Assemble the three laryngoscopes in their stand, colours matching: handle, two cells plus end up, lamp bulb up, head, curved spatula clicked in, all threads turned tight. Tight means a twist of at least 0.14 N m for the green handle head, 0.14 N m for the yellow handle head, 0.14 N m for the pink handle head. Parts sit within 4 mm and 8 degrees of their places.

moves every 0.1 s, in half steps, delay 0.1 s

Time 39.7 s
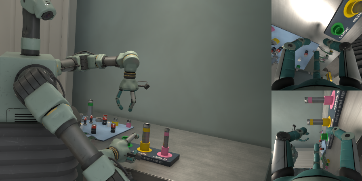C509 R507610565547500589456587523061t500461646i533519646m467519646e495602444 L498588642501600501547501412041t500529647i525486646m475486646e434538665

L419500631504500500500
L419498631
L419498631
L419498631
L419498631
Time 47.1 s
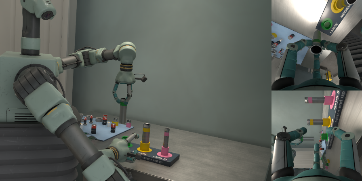C509 R507610565547500588456587523061t500461646i533519646m467519646e495602444 L496578622501600505547504412027t500520646i519489646m481489646e439532662

L529554432
L515554463i480510489
L505538484
L498520496
L498506498500500500500
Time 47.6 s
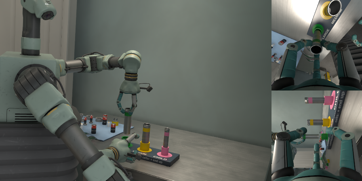C509 R507610564547500589456587523061t500461646i533519646m467519646e495602444 L501587611501600505547504412027t500520646i519489646m481489646e450538656

hold
hold
hold
hold
hold
L496496500
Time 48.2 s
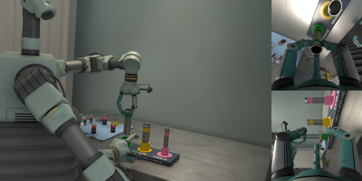C509 R507610564547500588456587523061t500461646i533519646m467519646e495602444 L501588611500600505547504412027t500520646i519489646m481489646e451538656

L496498502
hold
hold
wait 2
L498504500498500500500
L498514500t500486494m520510489
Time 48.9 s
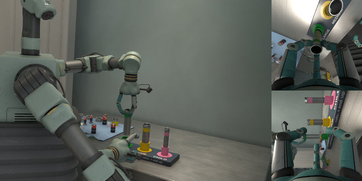C509 R507610564547500588456587523061t500461646i533519646m467519646e495602444 L501588611500600505547504412027t500520646i519489646m481489646e450539656

L498520500496500502500
L498524498
L498526498
L498530498500500500500e506528498
L498532498
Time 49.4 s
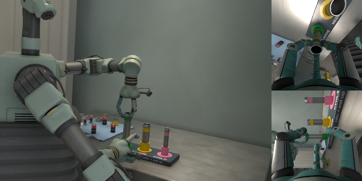C509 R507610564547500588456587523061t500461646i533519646m467519646e495602444 L501593611500600503547503412027t500520646i519489646m481489646e450542656

L498534498
L498532498
L498526500
L498516500
hold
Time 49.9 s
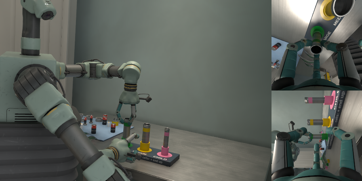C509 R507610564547500589456587523061t500461646i533519646m467519646e495602444 L501599611500600503547503412027t500520646i519489646m481489646e450547656

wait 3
L498496498t500493497i490505495m511505495
L498494498t500500499i499500500m501500500
Lt500501500i501499500m499499500
Lt500503500i502499500m498499500
Lt500503500i503498500m497499500
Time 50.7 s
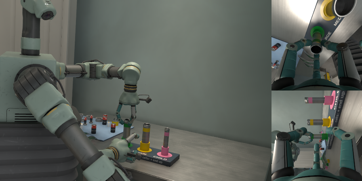C509 R507610564547500588456587523061t500461646i533519646m467519646e495602444 L501600611500600503547503412030t500522646i520488646m480488647e450547656

Lt500506500i504498500m496498500
hold
hold
L498468500
L496440504t500497500i497502500m504502500
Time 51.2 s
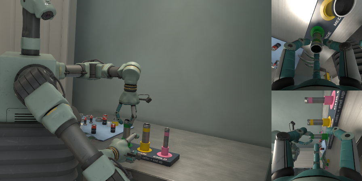C509 R507610564547500588456587523061t500461646i533519646m467519646e495602444 L501600611500600503547503412041t500528646i524485646m475486647e450547656

L483414521t500493500
L467410544t500496500i496502500m504503500
L445436572t500496500i496502500m504503500
L429470595498500500500t500496500i496502500m504503500
L420502609i496503500
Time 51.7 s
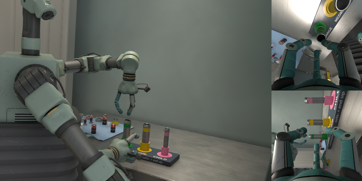C509 R507610564547500589456587523061t500461646i533519646m467519646e495602444 L498587617500600504547503412031t500523646i521488646m480488647e445538660

L418520617i497502499m504502499
L418528617t500493497i490506495m510506495
L416532615t500498500i497502499m504502499
L416532615500500500500t500494498i492505497m508504497
L416534615t500504502i504498503m495497503
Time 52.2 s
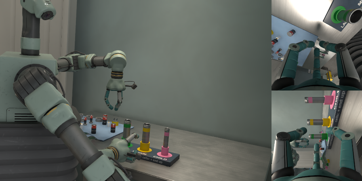C509 R507610565547500589456587523061t500461646i533519646m467519646e495602444 L482590639500600502547502412013t500516645i512493644m488494644e420540669

L416534615498500500500
L418534615i506497503
L416532615
L418532615
L418532615
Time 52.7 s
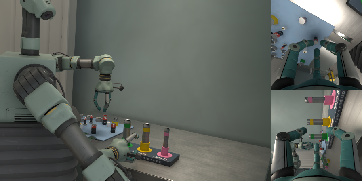C509 R507610565547500589456587523061t500461646i533519646m467519646e495602444 L466597662500600501547501412022t500519647i516491647m484491647e397543672

L418532615500500500500
L416532617
L416532615
L418536611500498500500
L425540601
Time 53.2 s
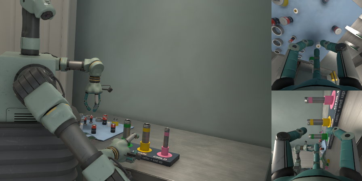C509 R507610565547500589456587523061t500461646i533519646m467519646e495602444 L450604685500600500547500412022t500520647i517491647m484491647e381544670

L445546574
L465550546500500500500
L485536519
L494520506
hold
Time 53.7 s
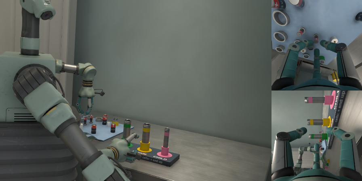C509 R507610565547500588456587523061t500461646i533519646m467519646e495602444 L440613699500600499548499412022t500520647i517491647m484491647e377545669

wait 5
L500496496
hold
hold
L500506496
L500516496
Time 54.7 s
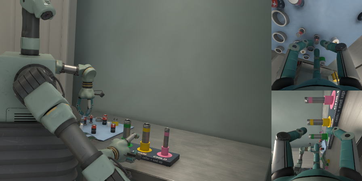C509 R507610565547500588456587523061t500461646i533519646m467519646e495602444 L440614699500600500548500412022t500520647i517491647m484491647e377545669

L500522498
L500522498
L498520498502500500500
L498516496t500496500i496502500m504502500
L498512498t500495500i495502500m505503500
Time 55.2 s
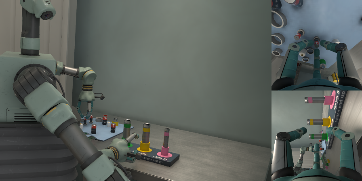C509 R507610565547500588456587523061t500461646i533519646m467519646e495602444 L440619699500600500547500412022t500520647i517491647m484491647e378545669

L498506498t500495500i495503500
L498502498500500500500t500495500i495503500m505503500
Lt500495500i495503500m505503500
Lt500499499i497502498m503501498
Lt500496497i492504495m507504495
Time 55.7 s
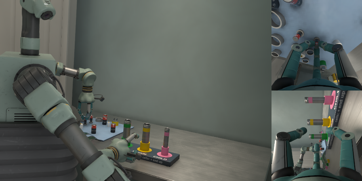C509 R507610565547500589456587523061t500461646i533519646m467519646e495602444 L440620699500600500547500412011t500513647i512493648m488493648e378546669

Lt500492495i488507492m512507492
Lt500490495i487507492m513507492
L498494498
L498476496t500491496m512506493
L505456490
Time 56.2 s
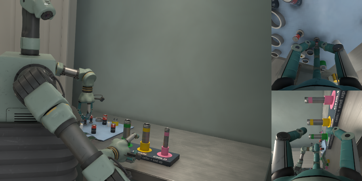C509 R507610565547500588456587523061t500461646i533519646m467519646e495602444 L440620699500600500547500412009t500513646i511494646m489494646e378546669

L524440470
L550434443
L574438419
L587446404
L595452396
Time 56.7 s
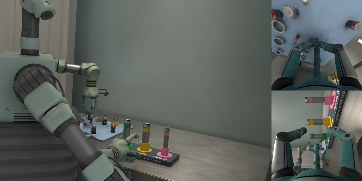C509 R507610565547500588456587523061t500461646i533519646m467519646e495602444 L448610691500600500547500412009t500513646i511494646m489494646e380545670

L595456392
Re502500504 L595456392e592494508
L596456390
L595456392
L596456390
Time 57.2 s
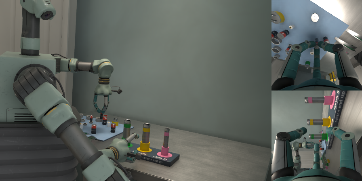C509 R507610565547500588456587523061t500461646i533519646m467519646e495602444 L467602671500600500547500412009t500513646i511494646m489494646e395545672

L597458392
L598458390
L597458392
L595456392
L595456392
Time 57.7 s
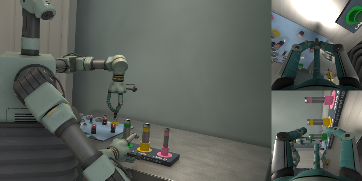C509 R507610565547500588456587523061t500461646i533519646m467519646e495602444 L487594650500600500547501412009t500513646i511494646m489494646e417542670

L596456390
L598456390
L596456390
L596458390
L595458392
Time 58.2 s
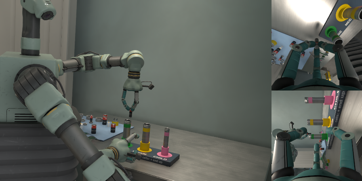C509 R507610565547500588456587523061t500461646i533519646m467519646e495602444 L506586630500600500547500412009t500513646i511494646m489494646e442538661

L595458392
L595458392
L595456392
L595458392
L595458392
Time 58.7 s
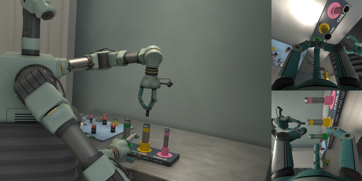C509 R507610564547500588456587523061t500461646i533519646m467519646e495602444 L528578607499600500547500412009t500513646i511494646m489494646e467530640

L595466394
L587490402
L574518415
L550540441
L526548468
